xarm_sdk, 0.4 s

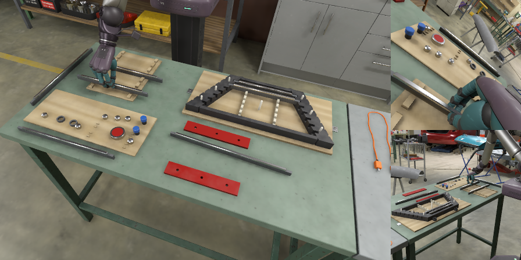R 572 -66 897, 0 0 -100, 100 0 0, 2, tips 15 38 124, 24 55 126, 6 56 125, -10 40 63, -21 39 56. Base. Camera 1174 442 1525, -61 -17 -77, -32 95 4
arm.set_servo_cartesian([572.3, -65.9, 897.3, -179.9, -0.2, 89.7])
arm.set_gripper_position(18)
arm.move_thumb(14.9, 38.5, 123.9)
arm.move_index(24.0, 55.3, 126.1)
arm.move_middle(6.4, 55.8, 125.2)
arm.move_ring(-10.1, 39.9, 62.8)
arm.move_little(-20.8, 38.9, 56.5)
base.move(0.0, 0.0, 0.0)

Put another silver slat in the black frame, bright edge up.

arm.set_servo_cartesian([572.3, -66.0, 934.4, -180.0, -0.3, 89.8])
arm.set_gripper_position(0)
arm.move_thumb(18.1, 65.2, 112.2)
arm.move_index(20.4, 38.4, 119.2)
arm.move_middle(5.5, 41.9, 118.2)
arm.move_ring(-10.1, 40.4, 58.8)
arm.move_little(-20.9, 39.7, 53.0)
base.move(-0.2, -0.2, 0.0)
